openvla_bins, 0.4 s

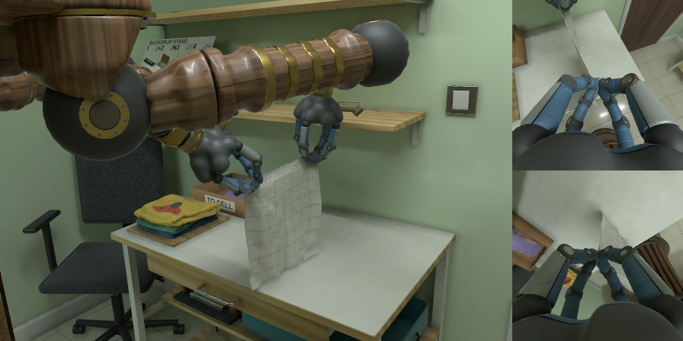R 158 -35 1231, -9 93 36, -64 23 -74, 3, tips 0 -13 176, 9 0 175, 1 10 175, -11 -3 175. L -7 25 1027, 69 48 55, 73 -45 -52, 2, tips 0 13 176, 11 1 175, 2 -9 175, -10 3 174. Base. Camera 617, -4 -96 -28

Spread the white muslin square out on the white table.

117 146 143 128 127 125 0 128 128 128 128 128 128 128 128 128 128 128 128 117 146 143 120 122 126 0 128 128 128 128 128 128 128 128 128 128 128 128 128 128 128
